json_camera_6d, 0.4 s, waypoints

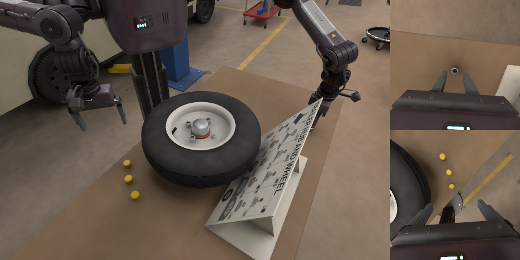R -277 -21 661, 4 69 72, -98 18 -12, 110. L 479 -36 874, 4 71 70, -53 61 -58, 40. Base. Camera 664, -4 -71 -71
{"right": {"position": [-0.277, -0.021, 0.661], "rotation": [0.211, 0.698, -0.684, -0.977, 0.178, -0.120], "gripper": 0.110}, "left": {"position": [0.479, -0.036, 0.874], "rotation": [0.845, 0.353, -0.403, -0.534, 0.611, -0.584], "gripper": 0.040}, "base": [0.000, 0.000, 0.000]}

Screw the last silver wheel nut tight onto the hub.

{"right": {"position": [-0.276, -0.021, 0.660], "rotation": [0.211, 0.698, -0.684, -0.977, 0.178, -0.120], "gripper": 0.110}, "left": {"position": [0.479, -0.017, 0.894], "rotation": [0.871, 0.321, -0.371, -0.489, 0.629, -0.604], "gripper": 0.040}, "base": [0.000, 0.000, 0.000]}
